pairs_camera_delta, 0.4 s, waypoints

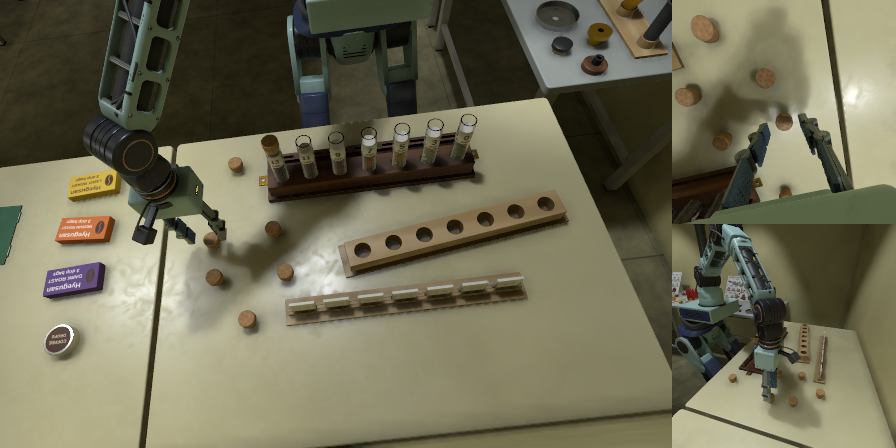R -260 17 759, 8 44 90, -99 12 3, 52. Base. Camera 728, -8 -44 -90

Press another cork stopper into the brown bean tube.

position x=+2 y=+10 z=+21 | base forward=+0 left=+0 turn_left=+0.0
